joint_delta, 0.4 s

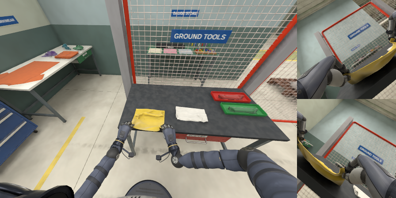R joints 43 31 -111 91 -66 -75 128, 499 -64 926, 79 23 -57, 54 16 82, 0, tips 16 43 125, 21 54 127, 8 49 126, -13 47 122, -27 49 109. L joints -15 15 -15 94 18 17 -8, 498 158 925, 80 -20 -57, -56 13 -82, 0, tips 14 -41 124, 22 -49 125, 3 -46 125, -12 -47 121, -28 -49 109. Torso joints 864. Base. Head 5 45. Camera 131 7 1578, 70 6 -71, 9 -100 0

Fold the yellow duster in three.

R510515507536519510477500t503536480i498478490m497488493r500501500l500500500 L491498510533501466495501t506465481i496521490m502509496r500500500l500500500
